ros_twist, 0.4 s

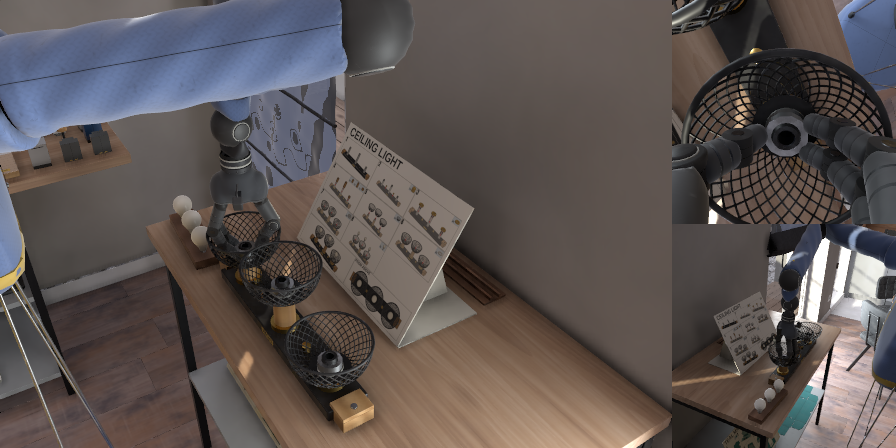R 565 -54 113, 1 0 -100, -88 48 -1, 31, tips 0 -27 177, 15 27 178, -15 26 178. Base. Camera 179 -1085 877, 42 72 -55, 86 -51 -2

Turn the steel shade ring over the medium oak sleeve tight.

twist: {linear: {x: -0.003, y: -0.003, z: -0.001}, angular: {x: 0.02, y: 0.00, z: -1.79}}
gripper: {position: 0.017}
thumb: {thumb_x: 0.000, thumb_y: 0.000, thumb_z: 0.000}
index: {index_x: 0.000, index_y: 0.000, index_z: 0.000}
middle: {middle_x: 0.000, middle_y: 0.000, middle_z: 0.000}
cmd_vel: {linear: {x: 0.000, y: 0.000}, angular: {z: 0.000}}
